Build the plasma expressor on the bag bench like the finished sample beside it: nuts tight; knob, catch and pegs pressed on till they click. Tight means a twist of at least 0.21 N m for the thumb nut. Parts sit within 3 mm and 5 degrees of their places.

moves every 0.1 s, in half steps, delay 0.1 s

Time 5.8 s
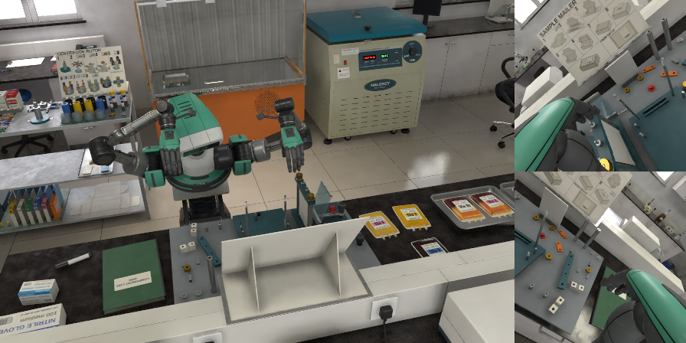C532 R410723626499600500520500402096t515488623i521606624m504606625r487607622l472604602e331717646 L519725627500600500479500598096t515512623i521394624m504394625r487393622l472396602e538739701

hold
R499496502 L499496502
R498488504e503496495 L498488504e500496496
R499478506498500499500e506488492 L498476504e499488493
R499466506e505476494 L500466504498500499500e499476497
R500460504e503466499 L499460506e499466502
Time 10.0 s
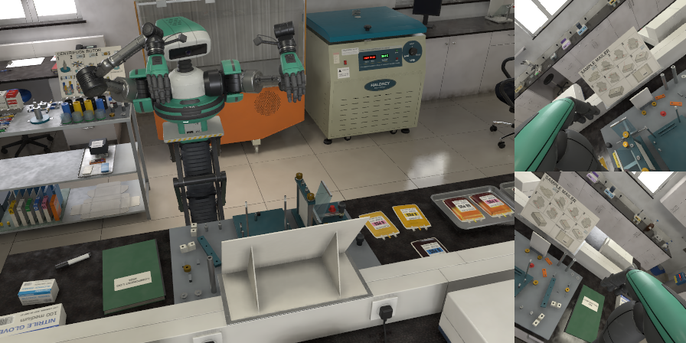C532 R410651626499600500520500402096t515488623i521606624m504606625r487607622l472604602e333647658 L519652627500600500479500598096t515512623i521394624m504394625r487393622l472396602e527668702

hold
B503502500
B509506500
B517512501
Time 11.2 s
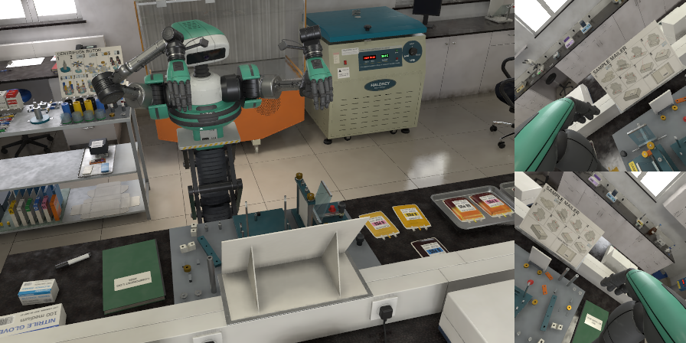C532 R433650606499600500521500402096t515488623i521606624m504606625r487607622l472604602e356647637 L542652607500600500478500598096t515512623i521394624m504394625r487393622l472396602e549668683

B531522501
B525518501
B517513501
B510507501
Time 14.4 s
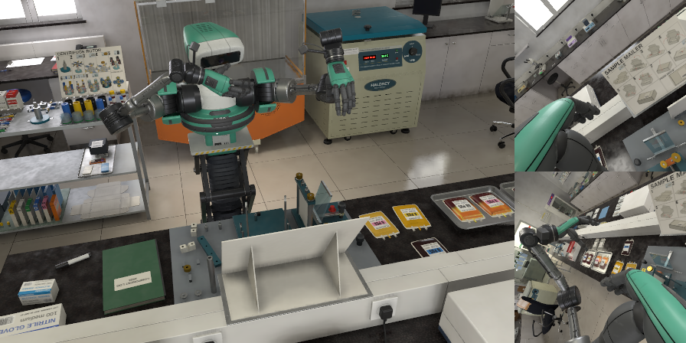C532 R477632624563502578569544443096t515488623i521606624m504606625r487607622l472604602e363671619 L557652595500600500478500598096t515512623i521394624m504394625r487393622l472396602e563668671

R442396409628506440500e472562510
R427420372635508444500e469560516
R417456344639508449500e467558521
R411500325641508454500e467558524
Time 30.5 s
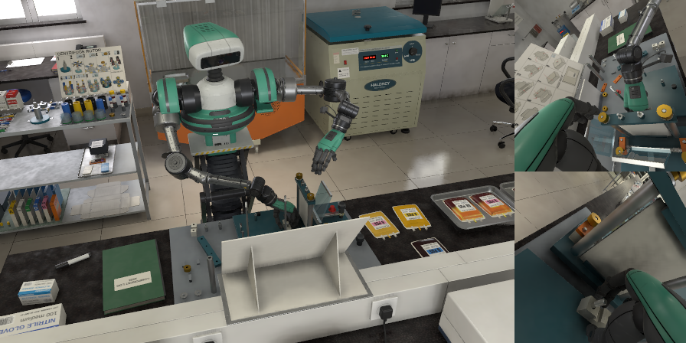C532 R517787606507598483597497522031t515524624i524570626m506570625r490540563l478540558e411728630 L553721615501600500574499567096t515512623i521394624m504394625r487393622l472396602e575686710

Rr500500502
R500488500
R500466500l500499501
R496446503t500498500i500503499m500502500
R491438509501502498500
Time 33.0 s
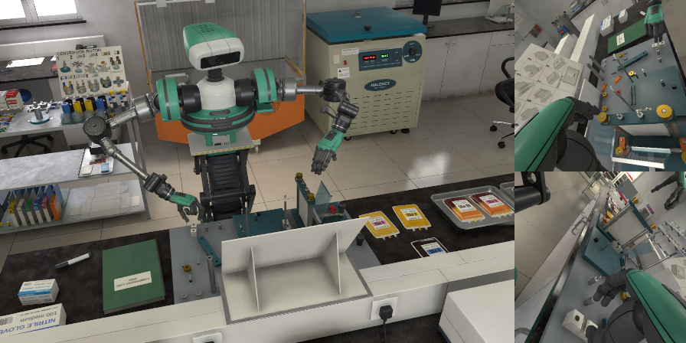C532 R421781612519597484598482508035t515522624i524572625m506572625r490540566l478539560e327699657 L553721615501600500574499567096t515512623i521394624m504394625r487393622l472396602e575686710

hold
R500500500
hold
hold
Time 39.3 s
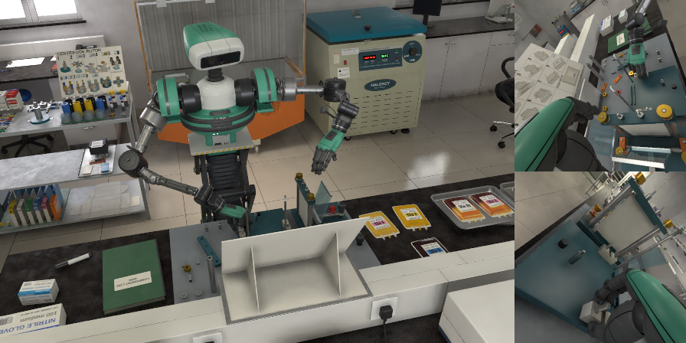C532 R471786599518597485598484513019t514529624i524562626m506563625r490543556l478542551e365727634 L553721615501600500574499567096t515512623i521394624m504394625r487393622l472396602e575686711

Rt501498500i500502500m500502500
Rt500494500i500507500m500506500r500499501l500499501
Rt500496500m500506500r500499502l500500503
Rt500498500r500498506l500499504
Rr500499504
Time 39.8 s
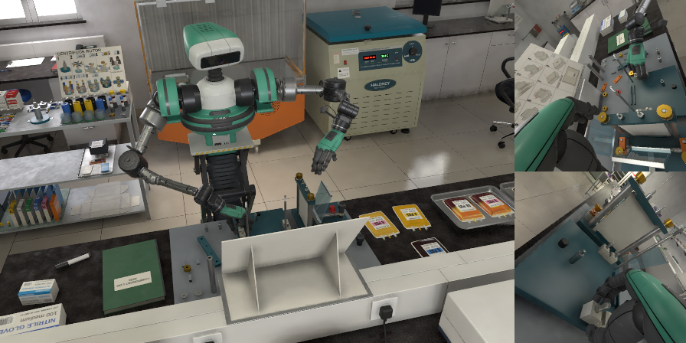C532 R471786599518597485598484513031t514523624i524569626m506569625r490542557l478541553e365727634 L553721615501600500574499567096t515512623i521394624m504394625r487393622l472396602e575686710

Rl501498504
Rr500498503
Rr500498503l501499503
Rr500499503
Rr500500502l500500502
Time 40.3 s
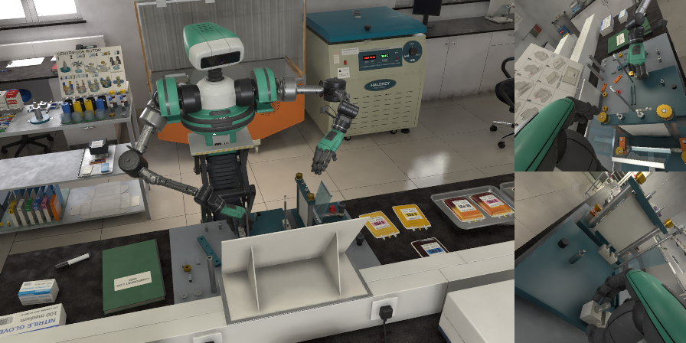C532 R471786599518597485598484513031t515524624i524570626m506570625r490539563l479539558e365727634 L553721615501600500574499567096t515512623i521394624m504394625r487393622l472396602e575686711

hold
Rr500501501
Rr500501501 Li501500500r500508501l500501501
Li502500500m501500500r500538496l502520507
Li502500500m502500500r502563471l505552498
Lr502554450l507563471
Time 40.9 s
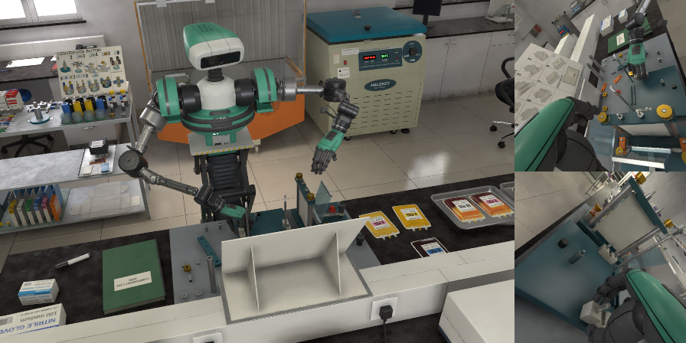C532 R471786599518597485598484513031t515524624i524570626m506570625r490540565l479539560e365727634 L553721615501600500574499567096t515512623i522395624m504394625r487406623l472401605e575686711

Lr502527451l505542452
Lr501505473l502513461
Ll500500485
Lr501500498l501500498
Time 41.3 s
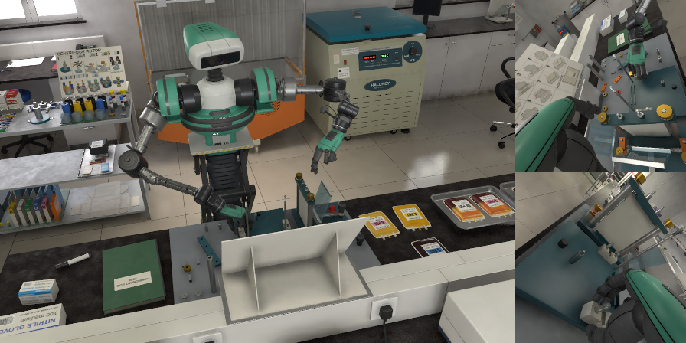C532 R471786599518597485598484513031t515524624i524570626m506570625r490540566l479539560e365727634 L553721615501600500574499567096t515512623i523394624m506394625r490460569l478462565e575686711

R500488500 L498504490500496500500t500495501i501509501m500506500r500500498l501500497
R500468500 L498512474500490500500t500489501i501514501m500511500
R496448500 L496518460500486500500t500489501i500514500m500512500
R488440496502502501500 L494520454500482500500t500487500i500511500m500512500
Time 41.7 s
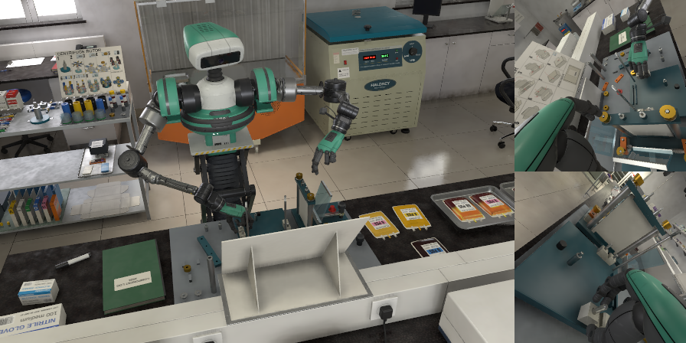C532 R471783599518597485598484513031t515524624i524570626m506570625r490540566l479539560e364726633 L553722613501600500572499570091t515507624i524403626m506399625r490460566l479461560e575687709

R472436492502504501500e469466491 L495520453503480499500t500488500i500512500m500512500
R453430487503508504500 L495522453503478499500t500487500i500513500m500512500e496516464
R428426483504510505500 L495520453501476498500t500487500i500512500m500512500e495514466
R410422478506514505500 L496520455499474497500t500489500i500512500m500512500
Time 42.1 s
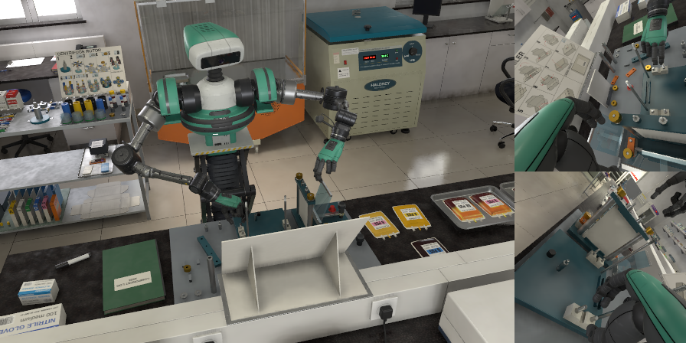C532 R466771598517597485598485511031t515524624i524570626m506570625r490540566l479539560e358720632 L552726604500600502562498578060t515492624i524419625m506415625r490460566l479461560e574692701

R398426476508516506500 L495522457501472498500t500490500i500505500m500512500
R394428474508516506500 L495522457501472498500t500492500i500505500m500505500
R392430473508518506500 L496520455501472498500t500498500i500502500m501504500
R390432472510518507500 L498520456501472498500t500497500
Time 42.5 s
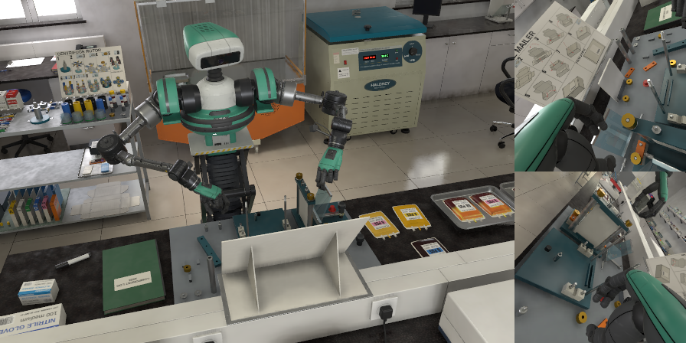C532 R447756593512599488599488500031t515524624i524570626m506570625r490540566l479539560e344709637 L551730594501600503546497589035t515479624i524429625m506428625r490460566l479461560e572696695

R390434472510518507500 L497520458500472500500t500497499i500502499m500503499
R390434472510518507500 L498520461500472500500t501486497i499507499m499508498r500499498l500499498
R389434471508518506500 L497522462503472499500t500498500i500501500m500501500r500499500l500499500
R389434471508518506500 L497524462503472499500t501491498i499504499m500504499r500499499l500500499
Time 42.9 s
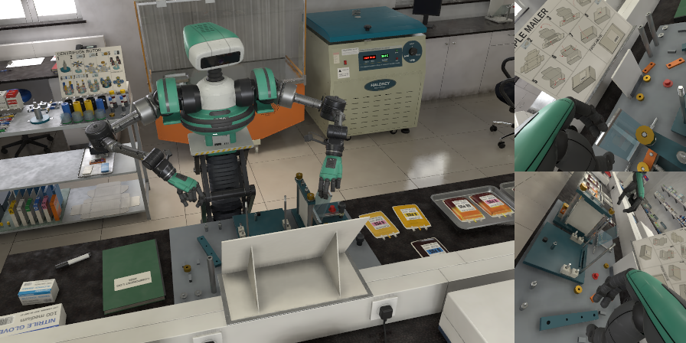C532 R425743588506600492599493487031t515524624i524570626m506570625r490540566l479539560e333698645 L551734586501600504528496596026t515473623i524433625m506432624r490460566l479461559e570699688

R390436472508516506500 L496524460501474498500t499506502i500496501m500496501r500500501l500500501
R392438473509514505500 L498526461501474498500m500497501
R400442475507512504500 L498528461500472500500i501496501l500500501
R414450478505510503500 L497532462502472501500t500503500
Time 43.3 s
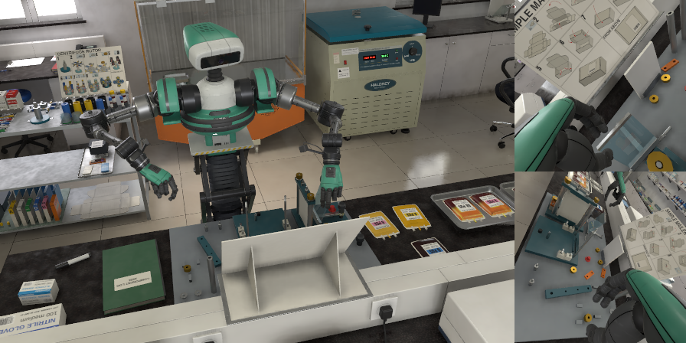C532 R403730583502600497597497475031t515524624i524570626m506570625r490540566l479539560e327689653 L551739578500600505510495599026t515473624i523432625m506432625r490460566l479461559e567702681

R434460484504506502500 L498536465503474499500
R450470488504504502500 L498540470503478499500
R469482491 L499542477500482500500
R487492495 L499540488500490500500
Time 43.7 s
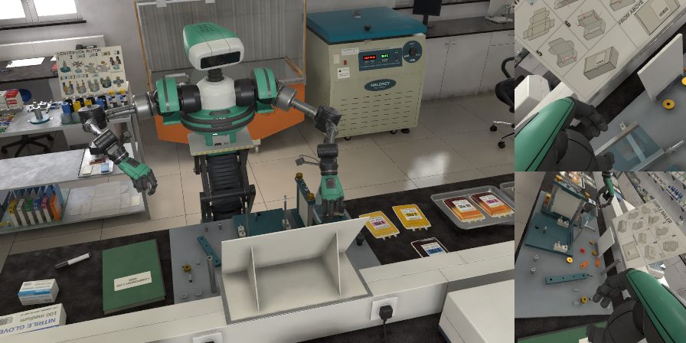C532 R389721579501600500595499470031t515524624i524570626m506570625r490540566l479539560e326685656 L550746571499600507492493599030t515476624i524431626m506431625r490460566l478461560e563705675

L500530496
L501514498498498499500
L500504500
hold
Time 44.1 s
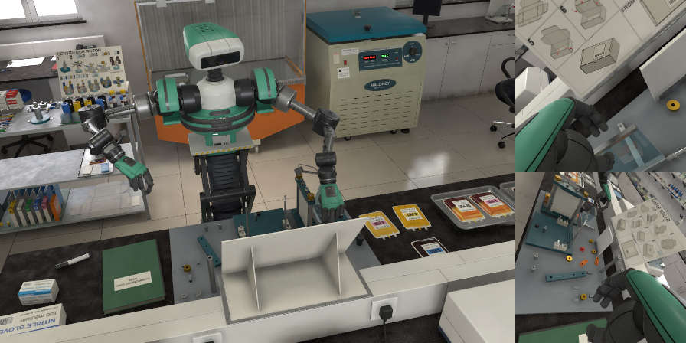C532 R387720579500600500595500470031t515524624i524570626m506570625r490540566l479539560e326685656 L550752569498600507487493599030t515476624i524431626m506431625r490460566l478461560e561707673

hold
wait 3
R501500503
hold
hold
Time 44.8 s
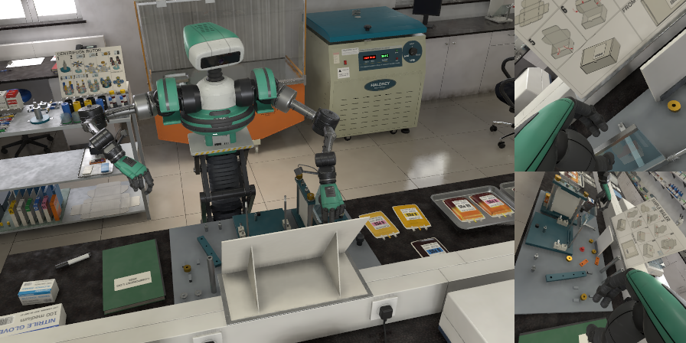C532 R387721579500600500595500470031t515524624i524570626m506570625r490540566l479539560e326685656 L550752569499600506487494599030t515476624i524431626m506431625r490460566l478461560e561707673

hold
L502512501
L504526500501502498500
R500500500 L502532501
L500526500
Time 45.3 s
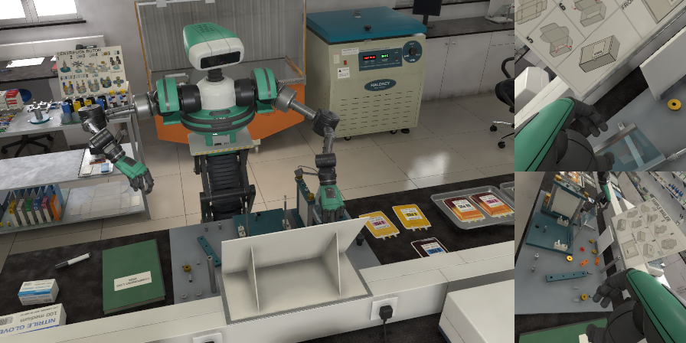C532 R387721579500600500595500470031t515524624i524570626m506570625r490540566l479539560e326685656 L551754569499600506487494599030t515476624i524431626m506431625r490460566l478461560e561708674

L499516502
hold
hold
Lt500497500i500503500m500503500
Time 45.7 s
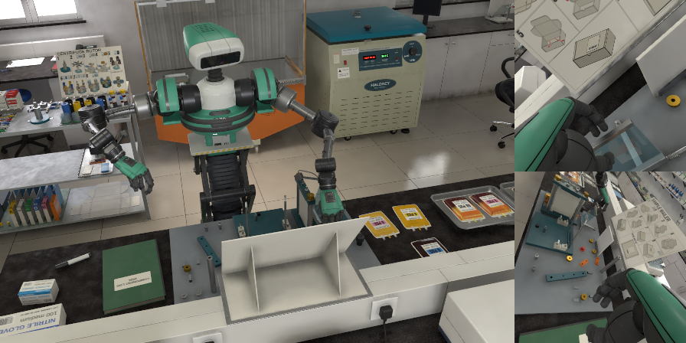C532 R387721579500600500595500470031t515524624i524570626m506570625r490540566l479539560e326685656 L551758569499600507487493599030t515476624i524431626m506431625r490460566l478461560e560709674

Lt500495500i500505500m500505500
Li500506500m500505500
Lt500496500i500506500m500505500
Lt500496500i500506500m500505500
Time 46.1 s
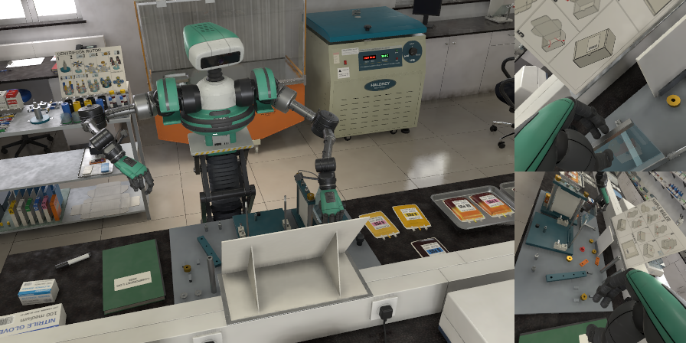C532 R387721579500600500595500470031t515524624i524570626m506570625r490540566l479539560e326685656 L551758569499600507487493599020t515471624i524436626m506435626r490460566l478461560e560709674

Li500506500m500505500
Lt500496500i500506500m500506500
Lt500496500i500506500m500506500
L500500500t500496500i500501499m500506499
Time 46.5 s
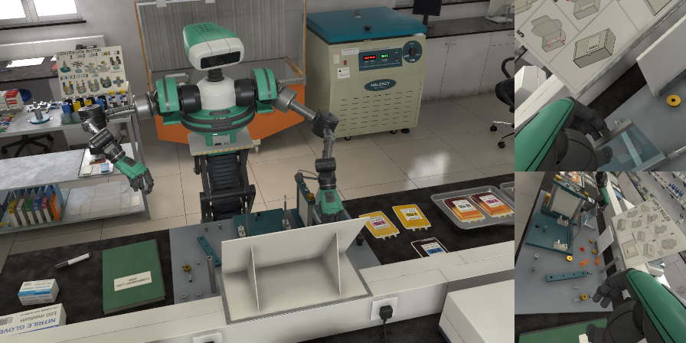C532 R387721579500600500595500470031t515524624i524570626m506570625r490540566l479539560e326685656 L551758569499600507487493599010t515467624i524443626m506442626r490460566l478461560e560709674

Lt500496500m500506499
Lt500495498i499505498m500503498
Lt501484494i498511497m499507496r500500498l501500498
Lt503475489i497515495m499512493r500500497
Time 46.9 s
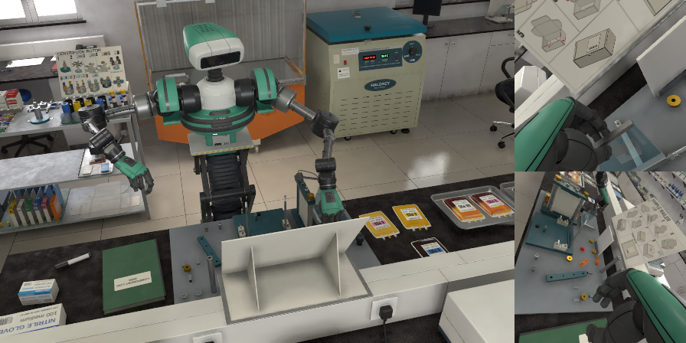C532 R387721579500600500595500470031t515524624i524570626m506570625r490540566l479539560e326685656 L551758569499600507487493599005t515465624i524445625m506445626r490460566l478461560e560709674

Lt503473488i496514494m499513493l501500497
L500496500i496514494r500500497
L500482500r500500497l501500498
L500464500l500500498
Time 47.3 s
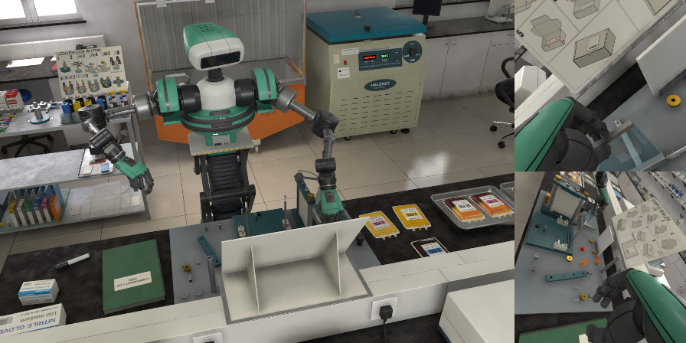C532 R387721579500600500595500470031t515524624i524570626m506570625r490540566l479539560e326685656 L551758569499600507487493599003t515464624i523446625m507445625r490460562l479461556e560709674

L501452498r500500497l500500498e508478497
L500450500
L499466502r500499497l500499498
hold
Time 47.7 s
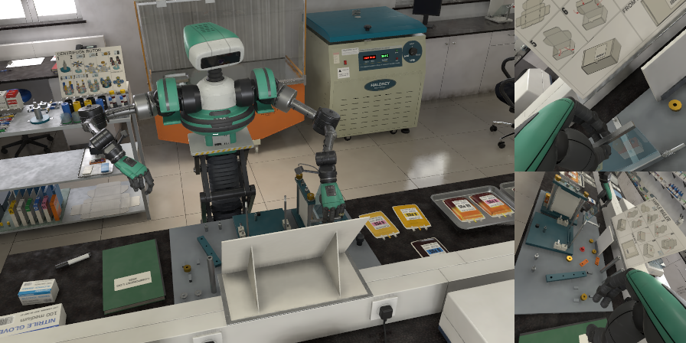C532 R387721579500600500595500470031t515524624i524570626m506570625r490540566l479539560e326685656 L551750569499600506487494599003t515464624i524446625m506446625r490460559l479461554e562706673

hold
Lm499512494r500499498l500499498
hold
L497486501500504500500
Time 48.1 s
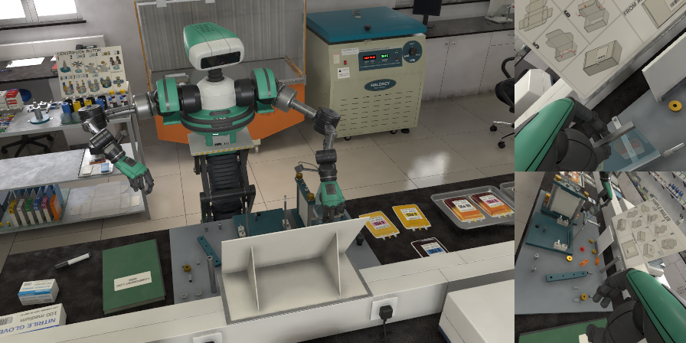C532 R387721579500600500595500470031t515524624i524570626m506570625r490540566l479539560e326685656 L551750569499600507487493599003t515464624i524446625m507446625r490459557l478459552e562705673

L496466500500508500500t504473488r499498499l500499499
L491440500500516500500
L484420501500526500500
L477410501502536501500
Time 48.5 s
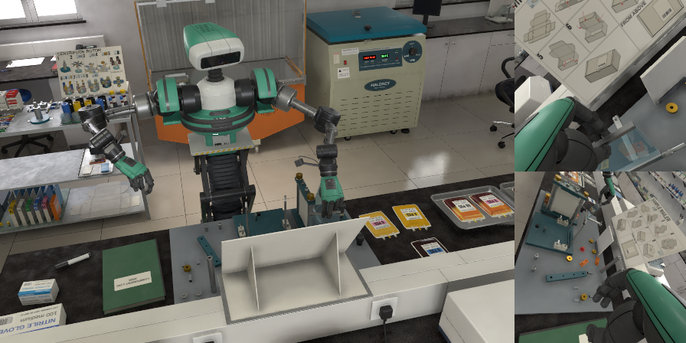C532 R387721579500600500595500470031t515524624i524570626m506570625r490540566l479539560e326685656 L550742569500600507495493600003t515464624i524446625m507446625r490457556l478458551e562704673

L473406500502544501500
L470408500501548503500
L470412500499550502500
L470420502500550500500
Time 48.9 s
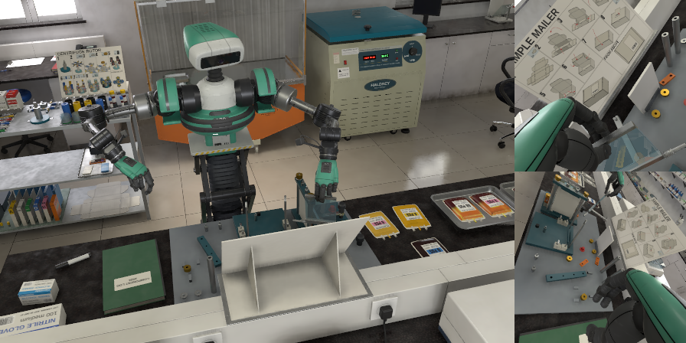C532 R387721579500600500595500470031t515524624i524570626m506570625r490540566l479539560e326685656 L544724569501600507525493597003t515464624i524446625m507446625r490457556l478458551e562699669

L470424502500552500500
L470430505500552500500
L471436508500552500500
L468444513502550501500
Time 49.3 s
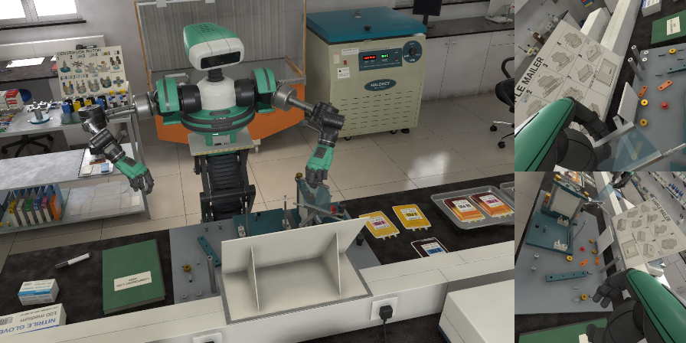C532 R387721579500600500595500470031t515524624i524570626m506570625r490540566l479539560e326685656 L539710570504600505557493582003t515464624i524446625m507446625r490457556l478458551e558693663

L467450519502550501500
L465460529500552500500
L463472537500552500500e493486492
L462480543502552501500e496492498
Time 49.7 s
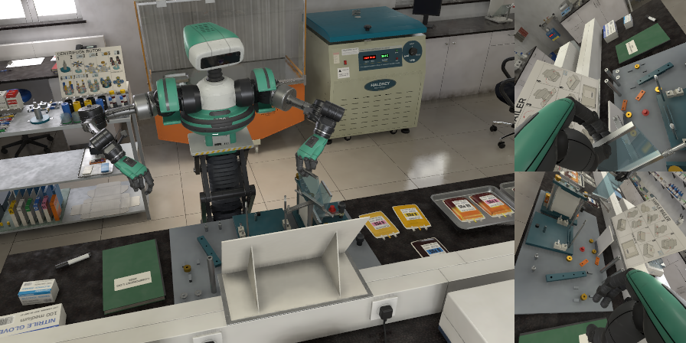C532 R387721579500600500595500470031t515524624i524570626m506570625r490540566l479539560e326685656 L532702574506600504582493557003t515464624i524446625m507446625r490457556l478458551e554689657

L460484547502550501500
L459490549502550501500
L458490550500550500500
L458494550500552500500e500500500
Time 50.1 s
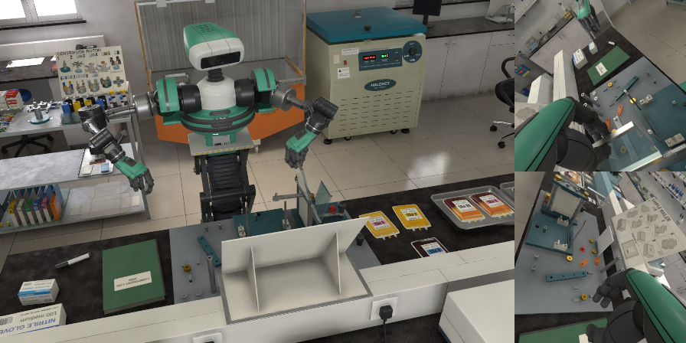C532 R387721579500600500595500470031t515524624i524570626m506570625r490540566l479539560e326685656 L525699583507600502597493525003t515464624i524446625m507446625r490457556l478458551e554688657

L457494552502552501500e504488505
L457494552503552499500e506478505
L457494552501550498500t505473488e508474506
L455498551500550500500e505476503
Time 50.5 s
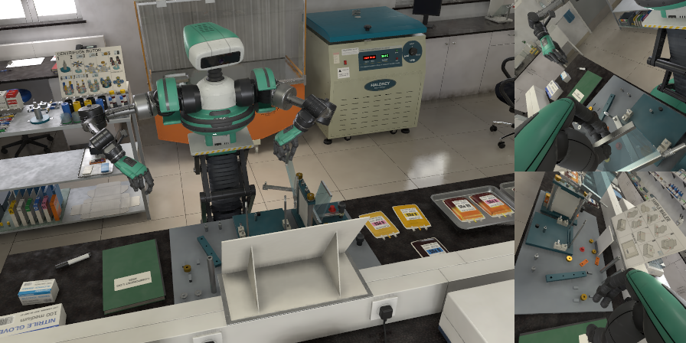C532 R387721579500600500595500470031t515524624i524570626m506570625r490540566l479539560e326685656 L516699593508600500599492489003t515464624i524446625m508446625r490457556l478458551e555687658

L456502549502552501500e502478501
L455510548502552501500e500484500
L455518547502552501500e500484500
L459526544501550498500e497484496
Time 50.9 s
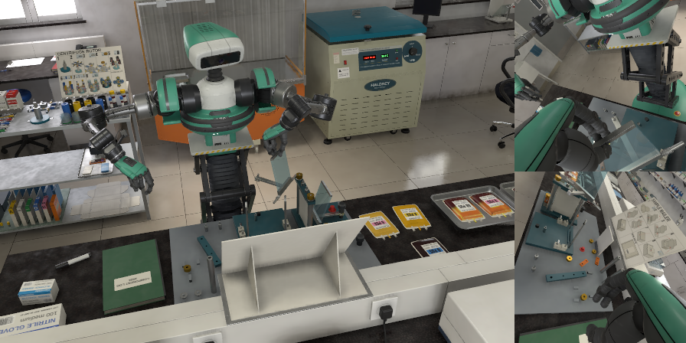C532 R387721579500600500595500470031t515524624i524570626m506570625r490540566l479539560e326685656 L508701603508600498589492455003t516464624i524446625m507446625r490457556l478458551e555683658

L463534541501550498500e496488495
L465546536500550500500e493492492
L468556531502552501500e491504491
L472566519500552500500e482508482
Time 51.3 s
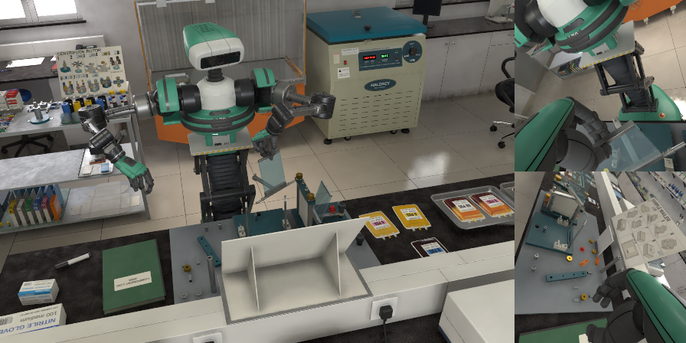C532 R387721579500600500595500470031t515524624i524570626m506570625r490540566l479539560e326685656 L501709611507600496568492427003t516464624i524446625m507446625r490457556l478458551e555681658

L473576504500550500500e476504476
L475582492500546500500e471494474
L479586484500542500500e466504469
L481580484500534500500e470516475
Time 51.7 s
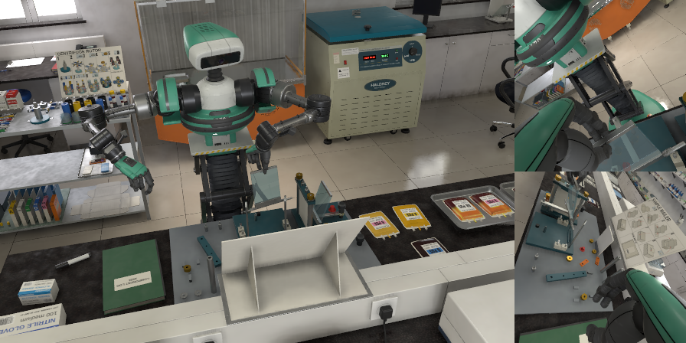C532 R387721579500600500595500470031t515524624i524570626m506570625r490540566l479539560e326685656 L495725611505600495539493408003t516464624i524446625m507446625r490457556l478458551e551681653

L488574489500526500500
L492554494498516499500
L496542498
L500526500
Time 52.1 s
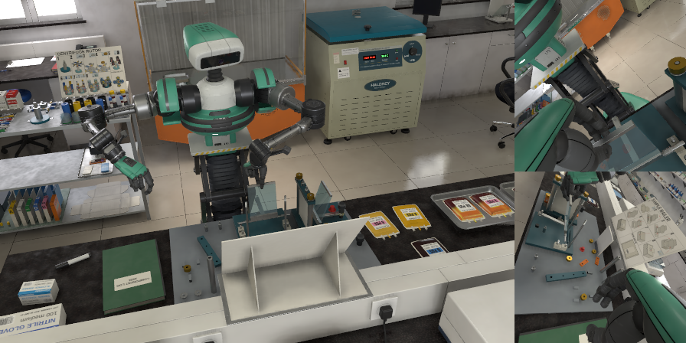C532 R387721579500600500595500470031t515524624i524570626m506570625r490540566l479539560e326685656 L493739609505600494524493403003t516464624i524446625m507446625r490457556l478458551e545686649

hold
hold
L499496502
hold
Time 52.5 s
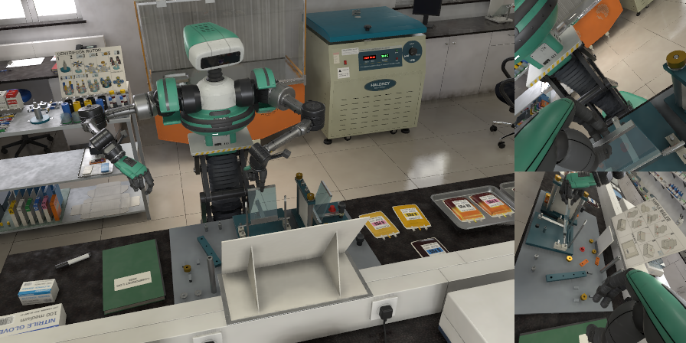C532 R387721579500600500595500470031t515524624i524570626m506570625r490540566l479539560e326685656 L493741609505600494524493403003t516464624i524446625m507446625r490457556l478458551e545687649

L499500502
L500518500500502500500
L500534500501504498500
L499532502501504498500
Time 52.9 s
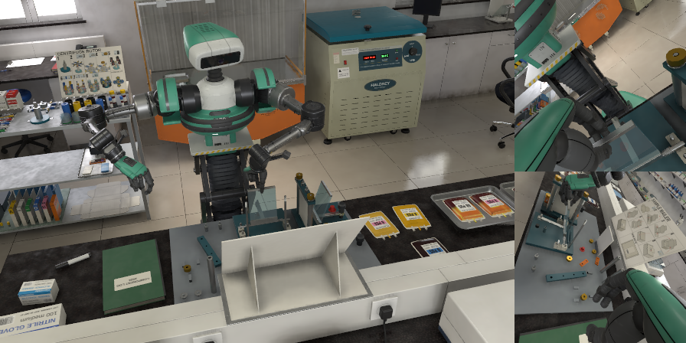C532 R387721579500600500595500470031t515524624i524570626m506570625r490540566l479539560e326685656 L493744609505600494523493403003t516464624i524446625m507446625r490457556l478458551e545688649

L497518501
L499506502
L498504504
L501502503m498511495
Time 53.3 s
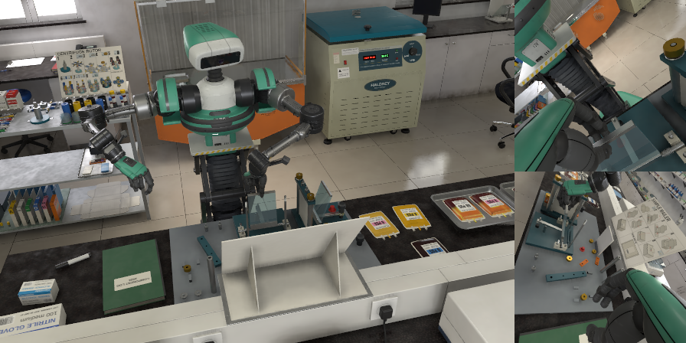C532 R387721579500600500595500470031t515524624i524570626m506570625r490540566l479539560e326685656 L493748609505600494522493403003t516464624i524446625m507446625r490457556l478458551e544690648

L500504500
hold
hold
hold
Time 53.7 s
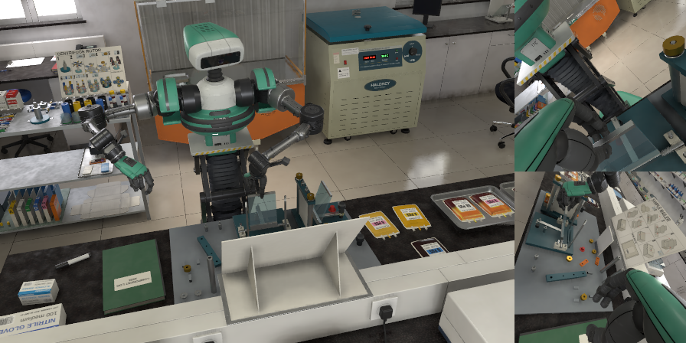C532 R387721579500600500595500470031t515524624i524570626m506570625r490540566l479539560e326685656 L493749609505600494522493403003t516464624i524446625m507446625r490457556l478458551e544691648

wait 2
L498498504496500498500
L499502506494500499500
L497502510492500498500
L498502512491500500500e513492509
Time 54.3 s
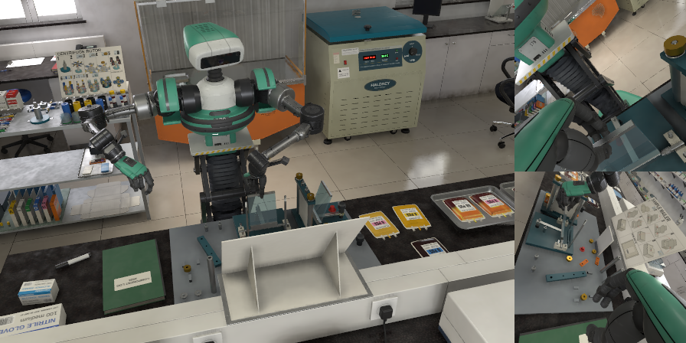C532 R387721579500600500595500470031t515524624i524570626m506570625r490540566l479539560e326685656 L493749609506600493522491403003t516464624i524446625m507446625r490457556l478458551e544691649

L497502514490500497500
L497502514490500497500
L498500512492500498500
L498498508494500499500
